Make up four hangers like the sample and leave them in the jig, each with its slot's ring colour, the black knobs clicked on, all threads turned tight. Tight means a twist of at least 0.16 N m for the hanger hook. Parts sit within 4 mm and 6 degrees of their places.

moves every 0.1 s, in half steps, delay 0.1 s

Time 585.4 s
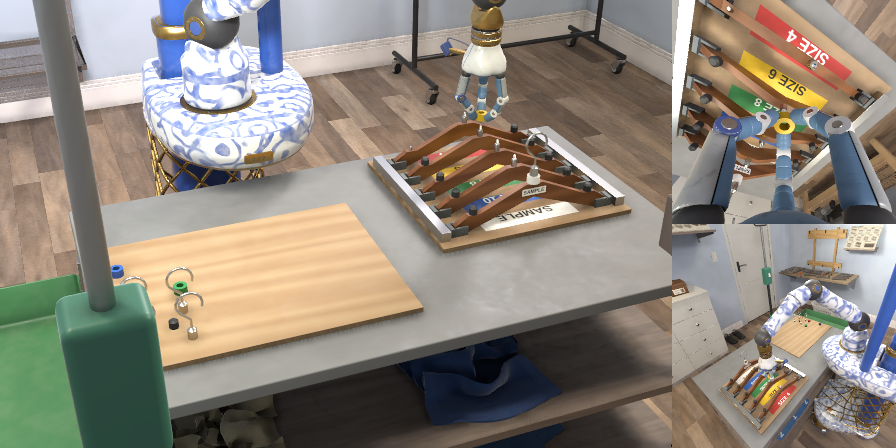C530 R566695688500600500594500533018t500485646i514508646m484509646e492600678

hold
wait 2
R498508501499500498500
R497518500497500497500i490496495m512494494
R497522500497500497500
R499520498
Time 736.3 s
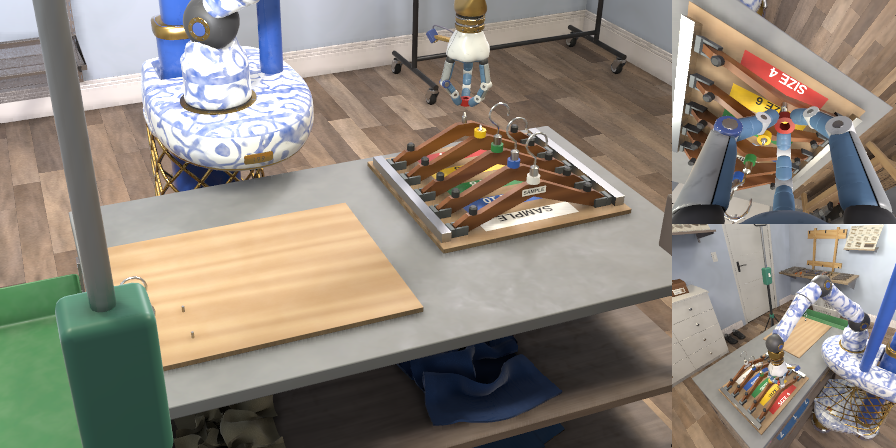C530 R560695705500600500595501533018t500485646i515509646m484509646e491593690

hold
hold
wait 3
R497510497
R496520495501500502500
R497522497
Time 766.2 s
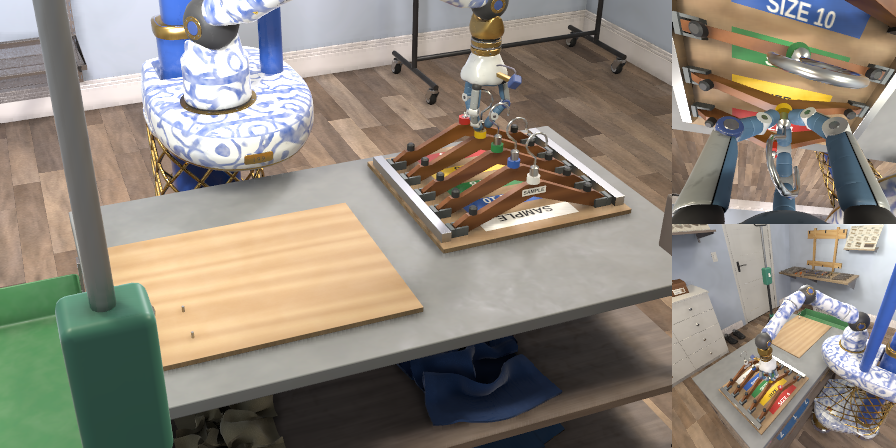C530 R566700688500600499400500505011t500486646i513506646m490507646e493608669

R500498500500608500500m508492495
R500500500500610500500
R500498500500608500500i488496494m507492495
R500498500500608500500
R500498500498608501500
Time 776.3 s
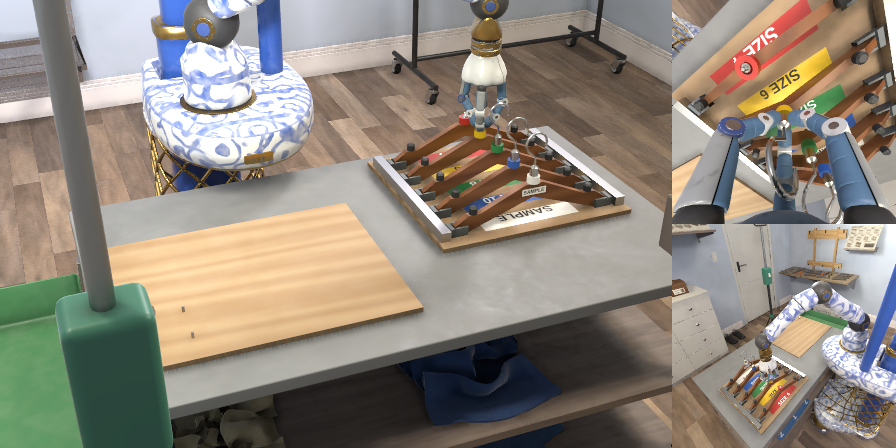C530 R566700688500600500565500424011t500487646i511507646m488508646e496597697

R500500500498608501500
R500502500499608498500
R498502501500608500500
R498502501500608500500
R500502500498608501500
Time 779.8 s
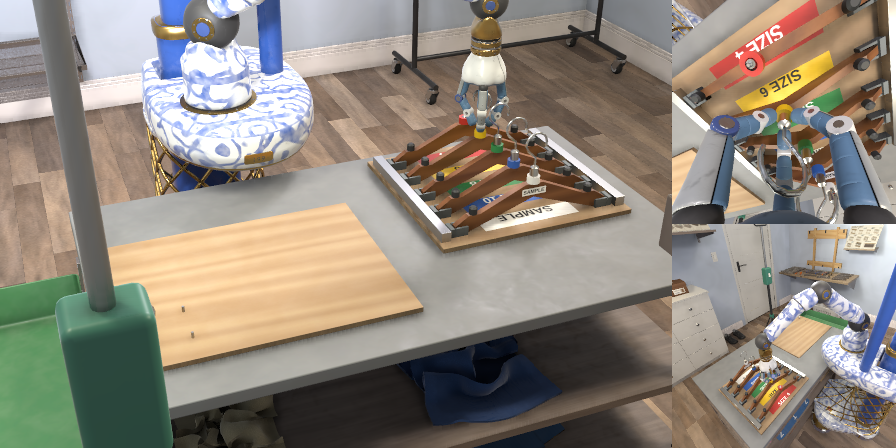C530 R566700688500600499584499446020t500482646i516509646m484510647e496597695

R500500500500432500500
R498498501500462500500
hold
R500500500
hold
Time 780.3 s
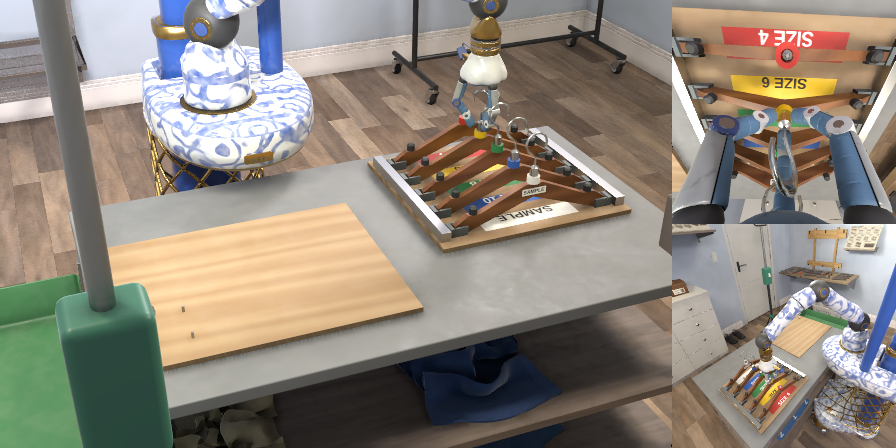C530 R566700688500600500599499485020t500482646i516509646m484510647e495597691

Rt500502500i498499500m502499500
R499500498500498500500t500504500i496498500m504497500
hold
Rt500504500i496498500m504497500
Rt500502500i501500500m501500500
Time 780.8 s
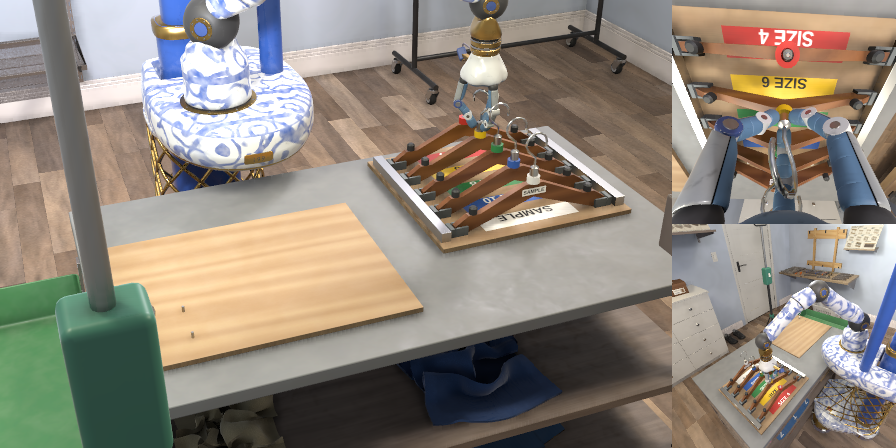C530 R566700688500600500599500486014t500485646i513508647m487508647e495598691

R500500500500504500500t500502499i496498498m504498498
R500500500500516500500t500505497i492495495m509495495
R500500500500548500500t500508496i488493494m511493494
R500500500498582501500i489494494
R500500500500596500500i489496494
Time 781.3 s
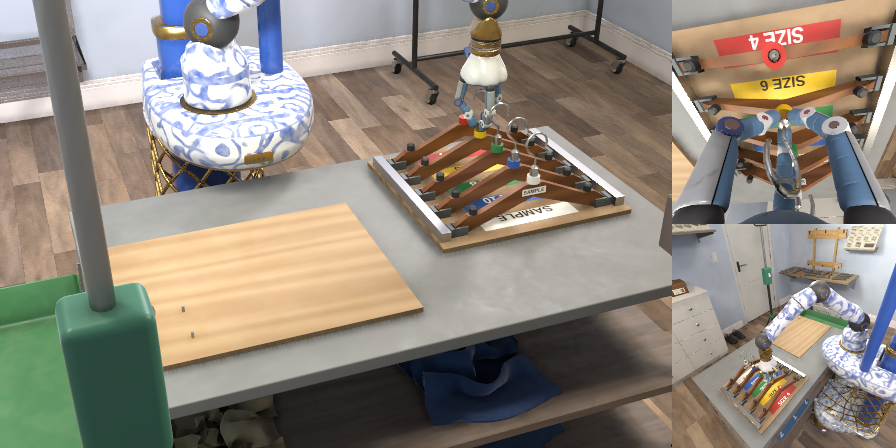C530 R566700687500600500592500460011t500486646i513506646m489508646e495597692

R500500500500598500500m508493495
R500500500500600500500i489497495
R500500503500600500500
R498500501500598500500
R500502500498596501500
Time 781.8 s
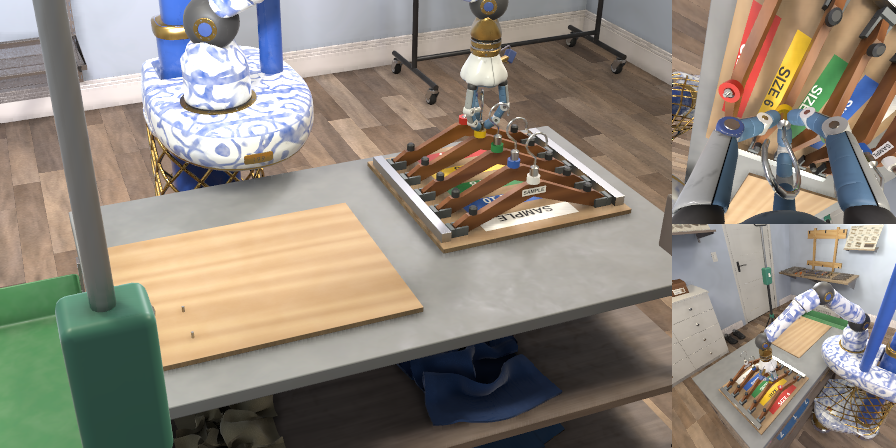C530 R566700688500600500520500402011t500486646i512506646m489507646e496597699

R500502500498584501500
R500500500500566500500
R500502500500538500500
hold
Ri489497495m507492495
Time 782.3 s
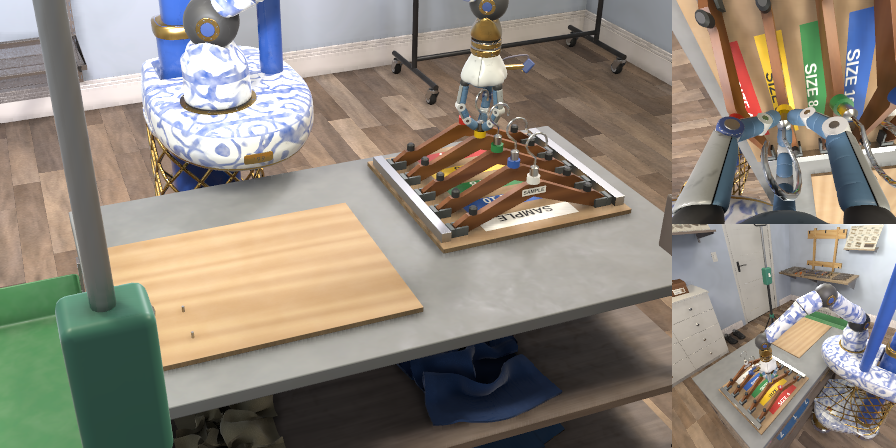C530 R566700688500600500462500408011t500487646i512506646m489508646e497598705

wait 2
R500500500500500500500t500504499i494498498m504496498
R500500500500502500500t500499500i500499500m501500500
R500500500i501500500m499501500
R500498500500498500500t500498500i501501500m499501500
R500496500t500498500i502501500m498501500
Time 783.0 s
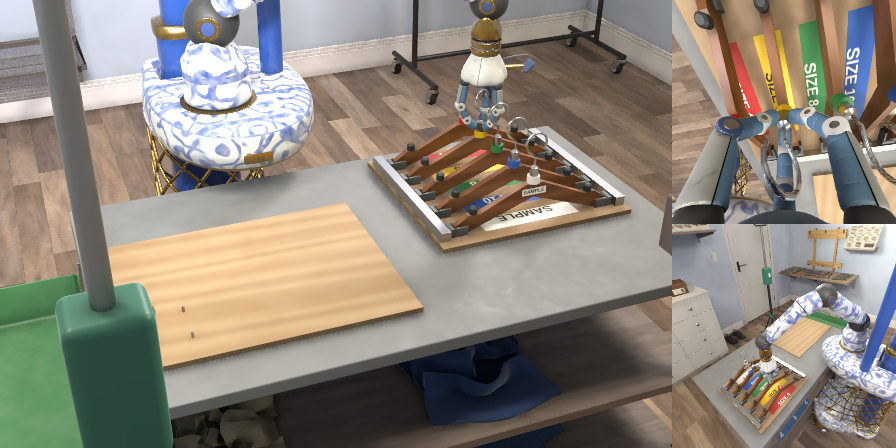C530 R566700688500600500461500408014t500485646i513506646m488508647e497598705

R499492498t500497500i502502500m498501500
R495484497t500493500i506504500m493503500
R490478498
R486474499t500495500i504503500
R486468499m497501500
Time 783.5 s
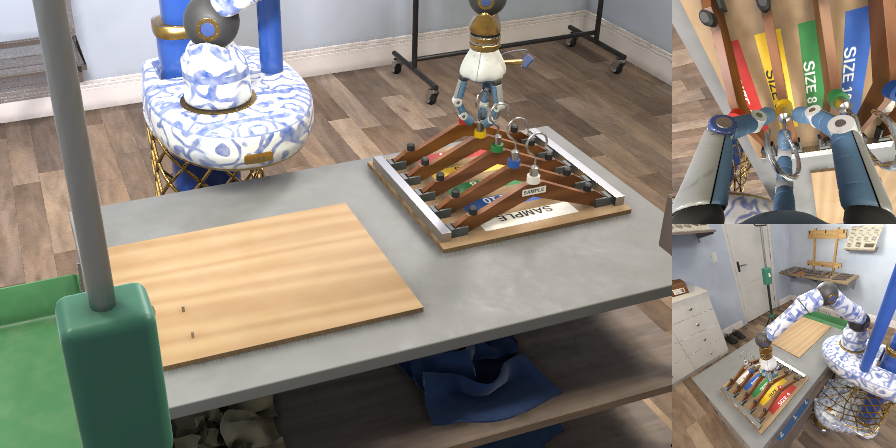C530 R565697687500600500462500408026t500479647i518510646m482511647e495595705

R492464499500504500500
R497464500500514500500
R500470503500524500500
R501476504500532500500
R501486504500536500500
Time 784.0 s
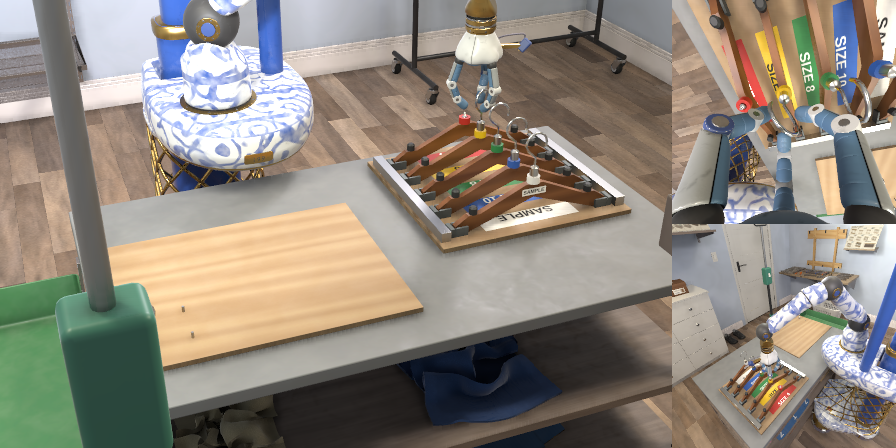C530 R563688687501600500452500412031t500476646i520511646m480512647e491591706

R500496503501536502500
R500500503498536501500
R501500504500536500500
R501500504500534500500
R501500504500534500500i500501500
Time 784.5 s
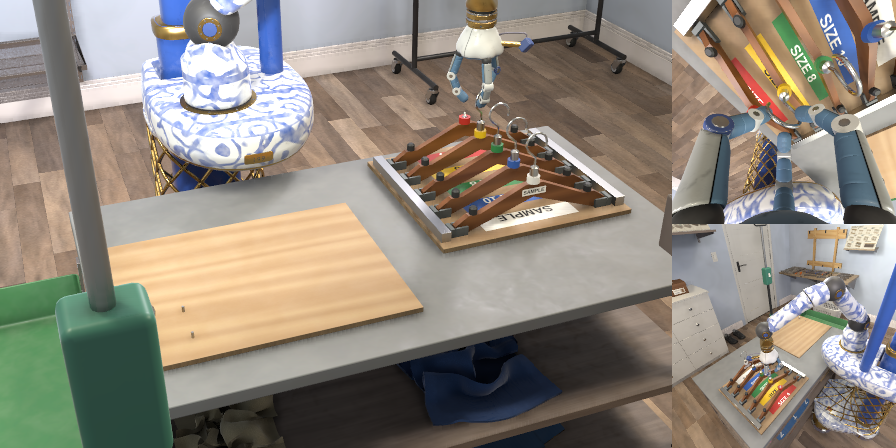C530 R563686689500600500425500434031t500476646i521511646m480512647e491591708

R501500504500536500500
R501500502500536500500i498501500
R501500502500536500500i496501500
R503500503500536500500i494502500
R503500503500536500500t500498501i493502499
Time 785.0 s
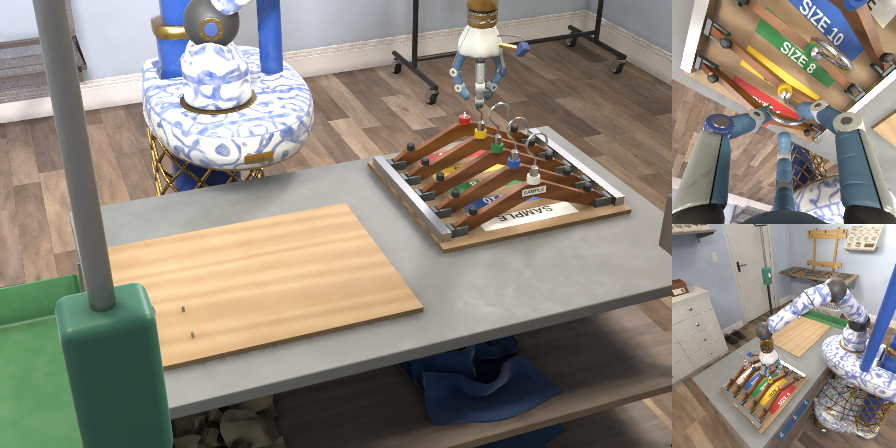C530 R564686689500600500407500463033t500477646i525511647m480512647e492591711

R502500506500536500500i491502498
R501500504500538500500i490502498
R501502502500536500500t500497501i489502497
R500502500500522500500i488502497
Rt500497501i487502497
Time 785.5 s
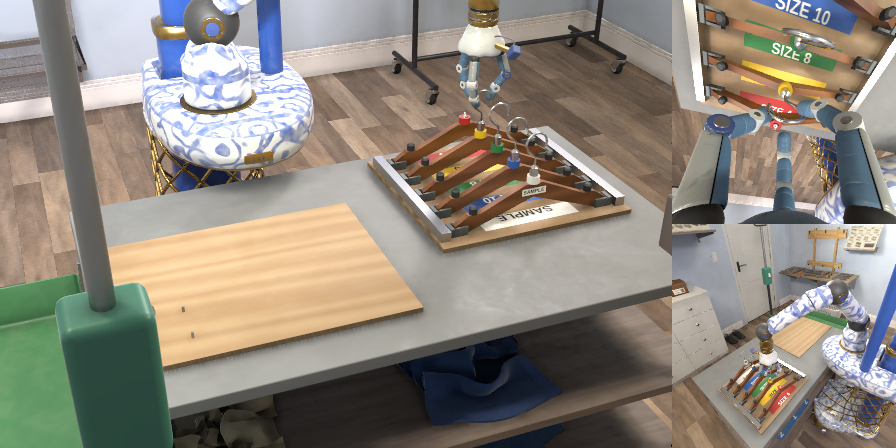C530 R565686690500600499400500496034t500478646i527510648m480512647e493592714

Rt500496501i485502497
hold
Ri483503496
Rt500496501i483503496
Ri482503495
Ri481503495
R500500500t500495502i480504495
Ri480504494
Ri480505494
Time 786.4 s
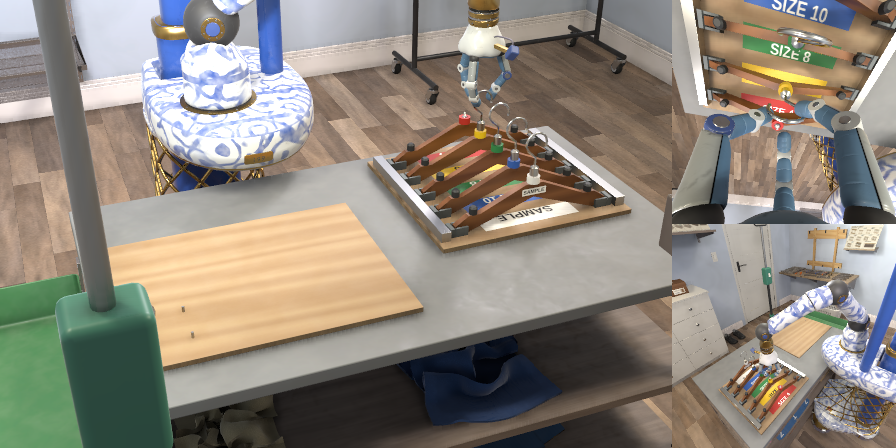C530 R565686691500600499400500498031t500478646i524507647m480512647e493593714

Rt500494502i481506495
R499500498t500493502i481507495
Ri481508495
R499500498500500500500t500490502i483510495m498501500
R497500497500488500500t500483501i488513496m493504500
R496500495500474500500t500481501i490515496
R496500495498466501500t500484501i492515497
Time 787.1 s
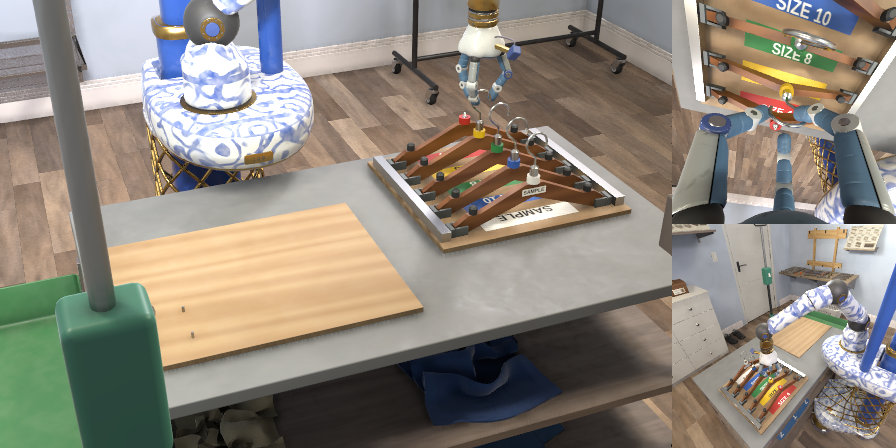C530 R565686690501600500401501489038t500468647i515515644m476514647e492592713

R497498497498464501500t500501500i509502502m498501500
R497498497500462500500t500507500i512498504
R496494495500462500500t500508499i512496503
R497484497500462500500i508496502
R497474497500464500500
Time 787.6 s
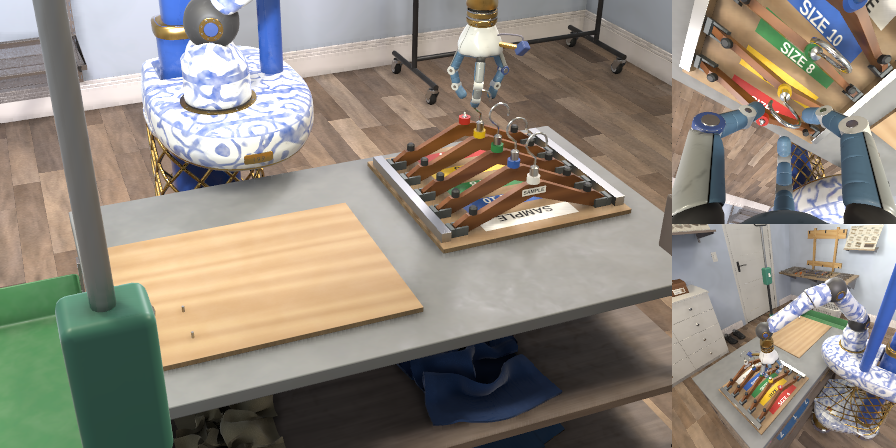C530 R564685689500600499411500455047t500467647i524519646m473516647e492591711

R495460494500476500500
R488452489501488502500i501499500
R473466476501484502500
R459486459502476499500
R449498449502468499500
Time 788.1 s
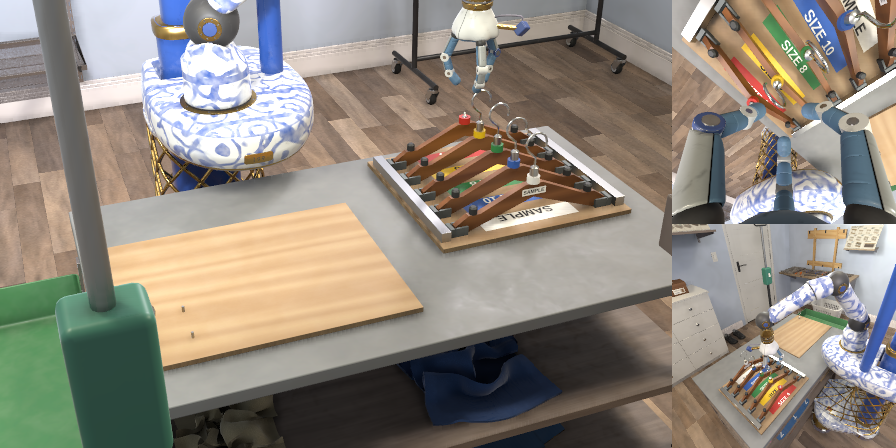C530 R559676685500600500423500436047t500468646i527516647m473516647e487587708

R441504442500464500500
R439508439500464500500
R439508439500462500500
R439506439498462501500
R440506441500462503500
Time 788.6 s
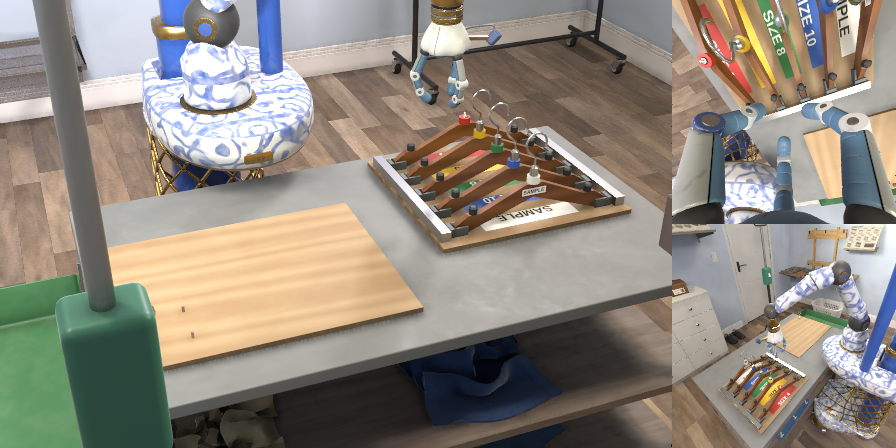C530 R543678669501600500450500413047t500468646i527516647m473516647e477580700

R440508441501462502500
R440508438500464500500
R439506439500464500500
R440506441500462500500
R440506441500462500500
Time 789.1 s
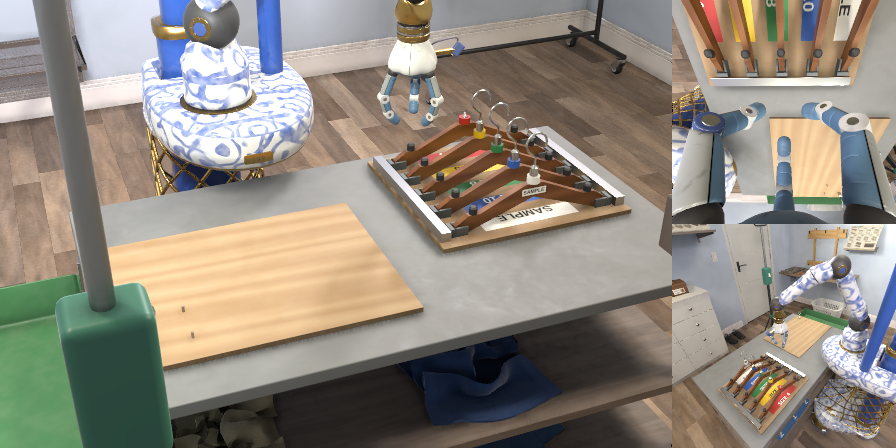C530 R526680652500600501484501401047t500468646i527516647m473516647e469576693

R439508439498462501500
R439508439498462501500
R440506441500462500500
R440506441500462500500
R440508441500462500500
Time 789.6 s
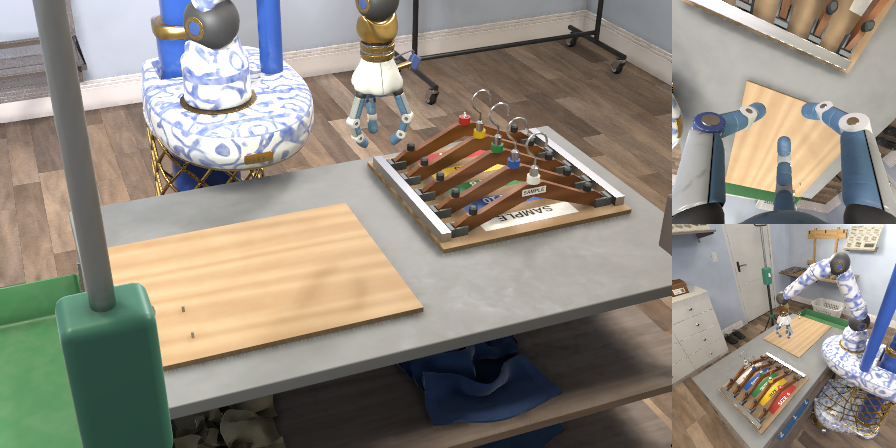C530 R509682635500600500521500402047t500468646i527516647m473516647e462575686

R439508439498462501500
R439508439498462501500
R440506441498462501500
R440506441500462500500
R440508441500462500500
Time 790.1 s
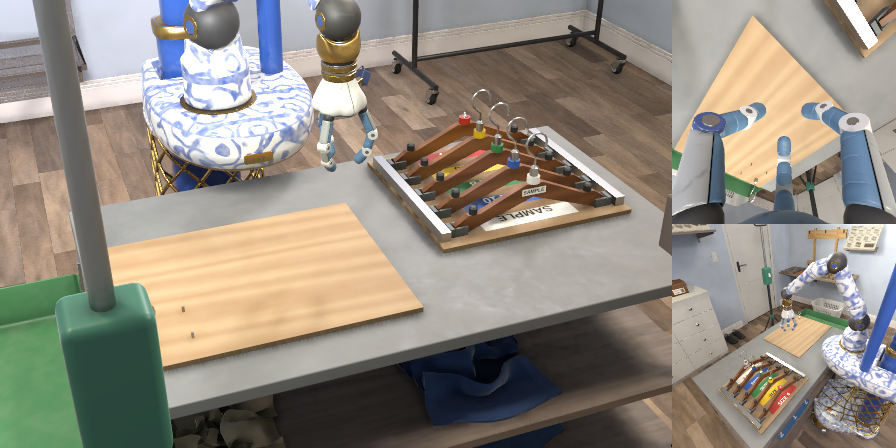C530 R491684618499600500555501416047t500468646i527516647m473516647e458576678

R440508438498464501500
R439508439498464501500
R440508441498462501500
R440506441498462501500
R440506441500462500500
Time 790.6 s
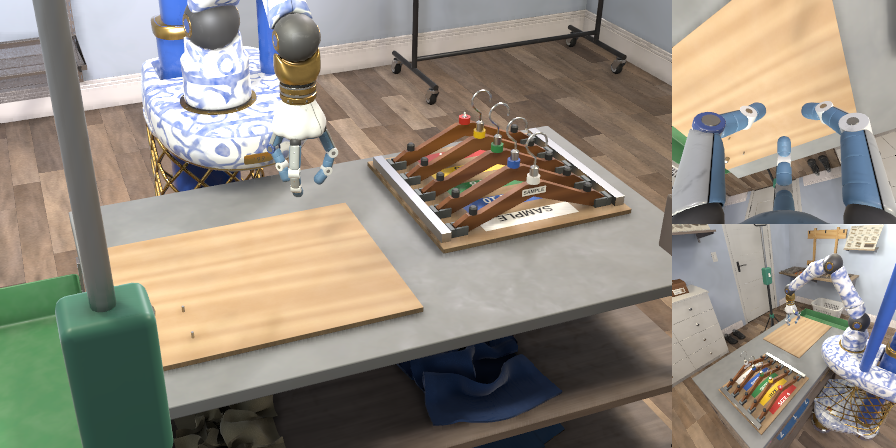C530 R474687602498600500581501441047t500468646i527516647m473516647e452579667

R440508441500462500500
R439508439497462500500
R439508439497462500500
R440508441498462501500
R440508441498462501500
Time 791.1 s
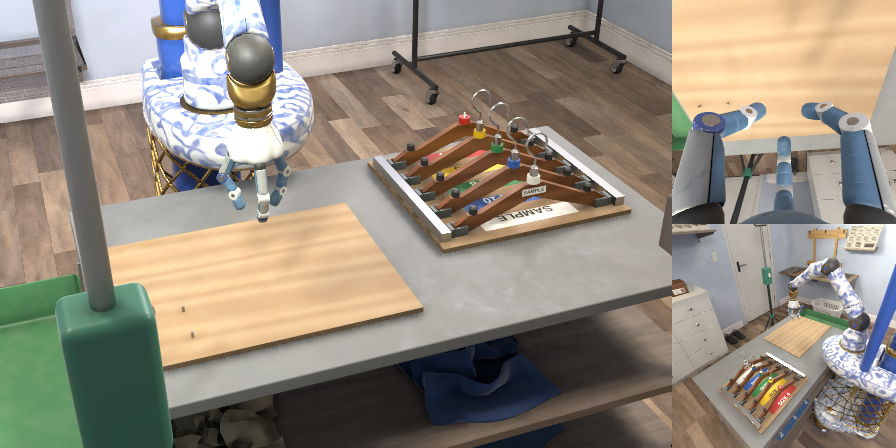C530 R457689585498600499597501474047t500468646i527516647m473516647e445585656

R440506441498462501500
R437506441497464500500e473532463
R440508441499464498500
R440508441497462500500
R439508439498462501500
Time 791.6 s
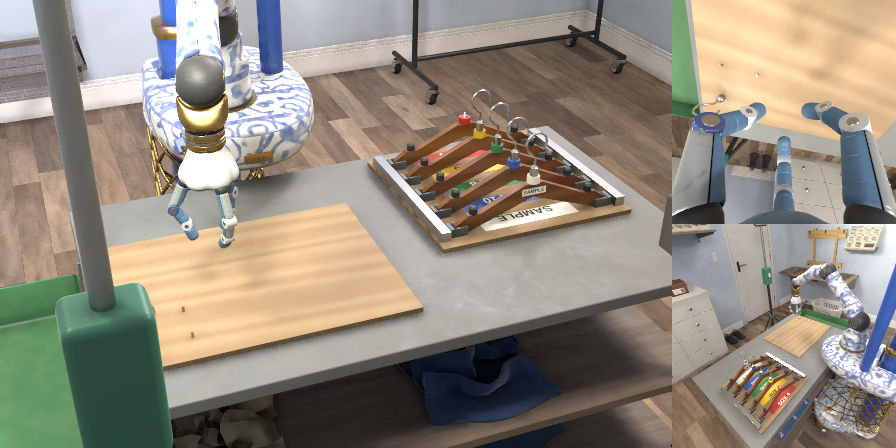C530 R440691568499600499599501511047t500468646i527516647m473516647e437595645

R439506439498462501500
R440508441497462500500
R440508441497464500500
R440508441497464500500
R447514446497464500500
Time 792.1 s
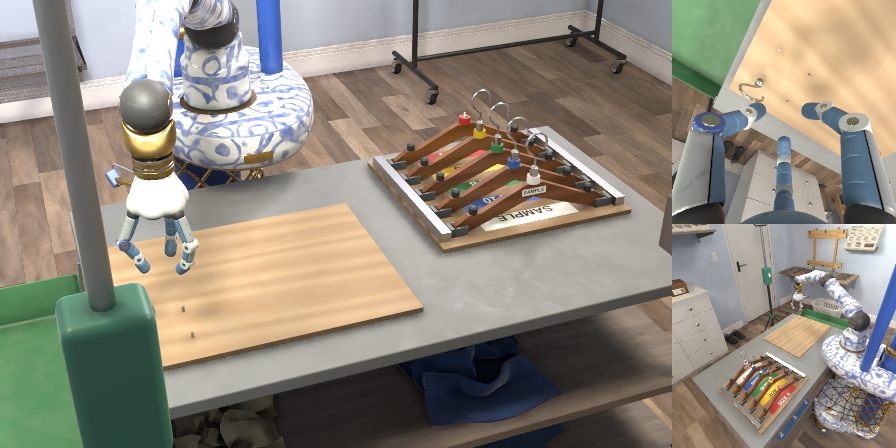C530 R423693551499600498589502545047t500468646i527516647m473516647e427611633

R455520455497466500500
R472526471498472501500
R488528486498480501500
R496518495
hold
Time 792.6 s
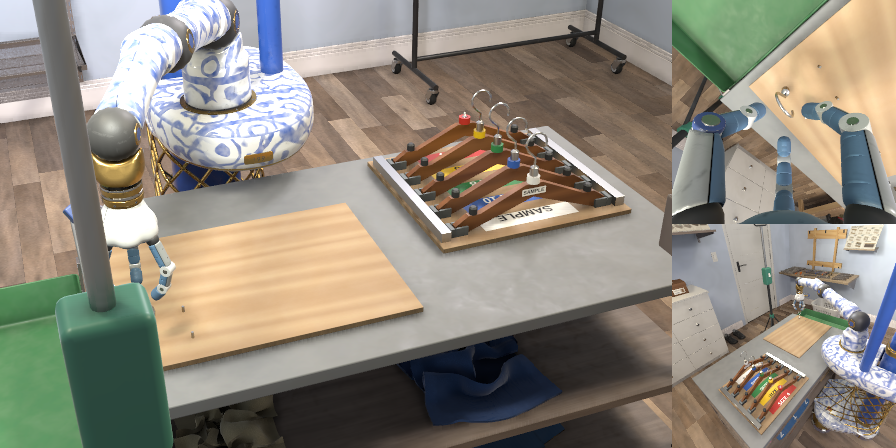C530 R415699543500600497574502567047t500468646i527516647m473516647e422633626

R500498500500500500500
hold
hold
R500518500t500502500i498499500m502498500
R500538503t500505500i496498500m504497500
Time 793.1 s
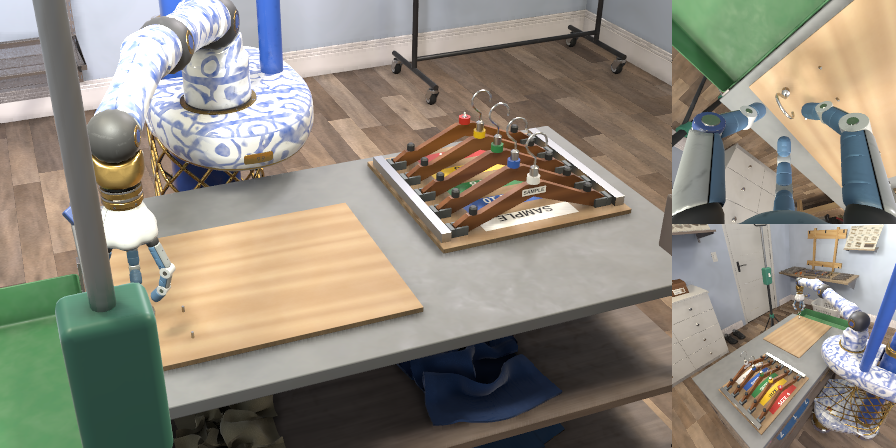C530 R415700543500600497574502567047t500468646i527516647m473516647e422633626

R498556501m504497500
R498566501t500505500i496497500m505498500
R500570500t500505500i496497500m505498500
R500562500t500505500i496497500m505498500
R500548500t500505500i496498500m504497500
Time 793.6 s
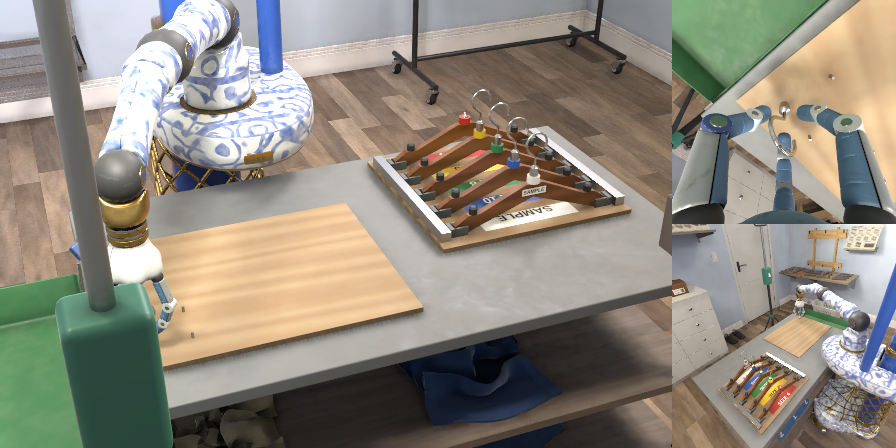C530 R414717544500600498574502567033t500476646i522512647m479512647e422638625

R500534500t500505500i496498500m504497500
R499516498t500505500i496498500m504497500
Rt500505500i496498500m505497500
R500498500t500505500i495498500m505497500
Rt500505500i495498500m505497500
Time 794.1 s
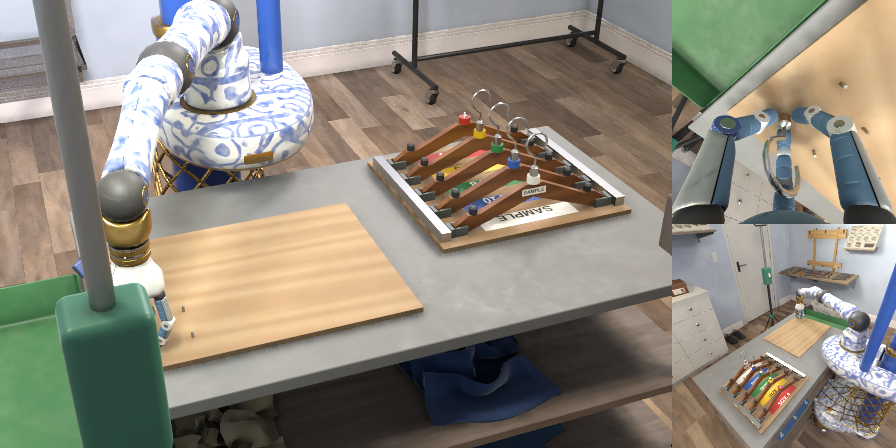C530 R414723544500600497574502567018t500483646i516509647m485508647e422643624

Rt500505500i495497500m505497500
Rt500499500i495497500m501500499
R500496500t500502498i497498498m505498497
R501472502t500506497i493496496m509495495
R505446506t500508497i493496495
